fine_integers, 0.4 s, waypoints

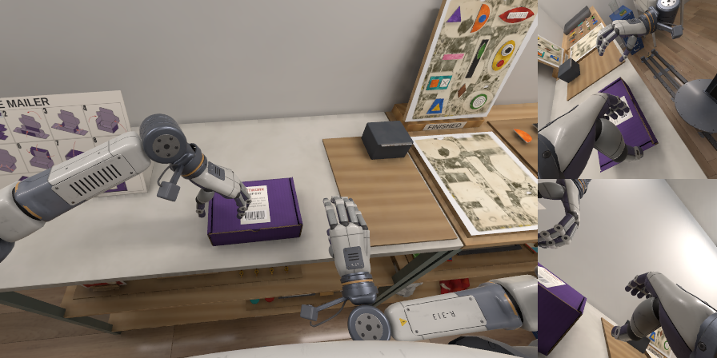R 400 -178 983, 88 -5 -47, 47 8 88, 70, tips 15 4 125, 21 89 125, 4 89 125, -13 90 122, -28 92 108. L 436 71 991, -10 17 -98, -2 98 17, 71, tips 15 -4 125, 21 -89 125, 4 -91 125, -12 -90 121, -27 -89 109. Base. Head -6 52. Camera 125 -9 1501, 61 -6 -79, -10 -100 0
39994,-17815,98326,15008,15729,8519,7040,1483,396,12472,2142,8937,12549,363,8935,12489,-1281,9020,12169,-2783,9156,10842,43566,7142,99094,432,-30275,-2639,7084,1515,-442,12460,2117,-8930,12534,429,-9121,12517,-1230,-8973,12149,-2730,-8950,10901,0,0,0,-991,9062

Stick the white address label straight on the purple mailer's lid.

39951,-17602,98313,15014,15695,8470,7023,1472,422,12475,2138,8951,12575,366,8940,12484,-1277,9016,12173,-2784,9065,10878,42195,18379,103602,413,-30233,-2646,7073,1528,-381,12451,2113,-8955,12532,440,-9023,12516,-1226,-8998,12147,-2742,-9183,10818,-1,-80,-1,-984,9061
